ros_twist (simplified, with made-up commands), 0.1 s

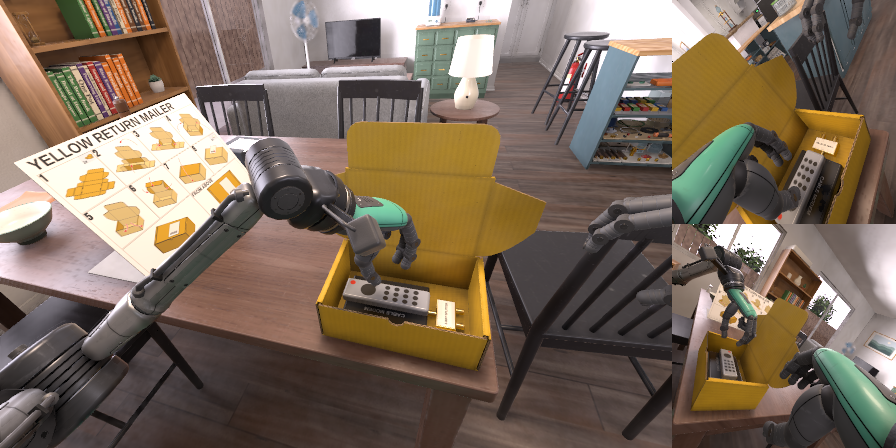R 525 -185 921, 15 52 -84, 47 71 53, 58, tips 15 10 124, 21 83 125, 4 83 125, -13 83 122, -28 86 109. L 514 74 874, 5 -10 -99, -80 59 -10, 34, tips 15 -23 124, 24 -72 125, 6 -72 125, -10 -40 66, -21 -39 60. Base. Head 18 22. Camera 208 29 1187, 75 29 -60, 30 -95 -8

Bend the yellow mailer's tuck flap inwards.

right_twist: {linear: {x: 0.042, y: 0.044, z: 0.058}, angular: {x: 0.65, y: -0.10, z: -0.17}}
right_gripper: {position: 0.058}
right_thumb: {thumb_x: 0.000, thumb_y: 0.000, thumb_z: 0.000}
right_index: {index_x: 0.000, index_y: 0.000, index_z: 0.000}
right_middle: {middle_x: 0.000, middle_y: 0.000, middle_z: 0.000}
right_ring: {ring_x: 0.000, ring_y: 0.000, ring_z: 0.000}
right_little: {little_x: 0.000, little_y: 0.000, little_z: 0.000}
left_twist: {linear: {x: -0.004, y: 0.075, z: -0.001}, angular: {x: -0.08, y: -0.11, z: -0.60}}
left_gripper: {position: 0.038}
left_thumb: {thumb_x: 0.000, thumb_y: 0.000, thumb_z: 0.000}
left_index: {index_x: 0.000, index_y: 0.000, index_z: 0.000}
left_middle: {middle_x: 0.000, middle_y: 0.000, middle_z: 0.000}
left_ring: {ring_x: 0.000, ring_y: 0.000, ring_z: 0.000}
left_little: {little_x: 0.000, little_y: 0.000, little_z: 0.000}
cmd_vel: {linear: {x: 0.000, y: 0.000}, angular: {z: 0.00}}
head: {pan: 0.00, tilt: 0.00}
